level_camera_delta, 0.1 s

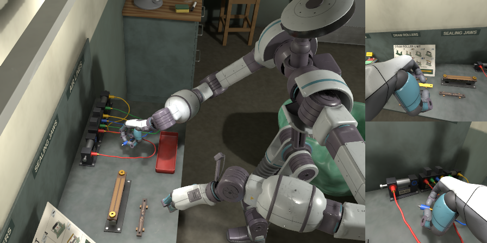R -186 1394 1322, -35 90 -24, -68 -7 73, 0, tips 25 44 132, 27 72 134, 9 56 79. L 52 1128 810, -16 90 40, 93 1 36, 11, tips 24 -36 133, 26 -80 135, 9 -55 93. Base. Camera 1464, 4 68 73, 100 -5 0

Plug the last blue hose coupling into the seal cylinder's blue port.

R479494508505528501500t505527484i506475483m500500500 L500501500500500500501t500501500i500500500m500500500 B500500500
